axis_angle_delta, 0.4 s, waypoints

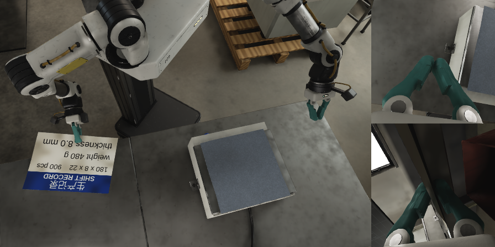R -40 -436 4, 67 -67 -31, -21 22 -95, 2. L 649 -12 224, 44 -43 -79, -70 -72 0, 0. Camera 445 -539 889, -18 39 -90, 86 51 5

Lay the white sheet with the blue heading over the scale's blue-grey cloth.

right position: 3.8 -2.4 7.0; rotation: 0.69 0.72 0.04 6.9; gripper: 0.0
left position: 0.1 0.0 0.0; rotation: -0.59 0.39 -0.71 0.4
